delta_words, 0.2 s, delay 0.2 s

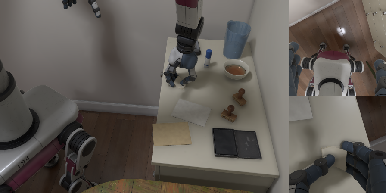R 109 677 733, -7 100 3, -89 -7 46, 13, tips 0 -14 142, 23 16 146, 0 17 146, -23 16 146. L -246 500 958, 0 100 0, 81 0 -59, 126, tips 0 76 145, 23 -74 147, 0 -74 147, -23 -74 147. Camera 694, -2 72 70, 100 3 0

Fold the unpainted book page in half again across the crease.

R left 5 down 3 tipaway 4 tipleft 7 open 15t500488502i500507500m500507500r500507500 L right 1 away 1 tipaway 0
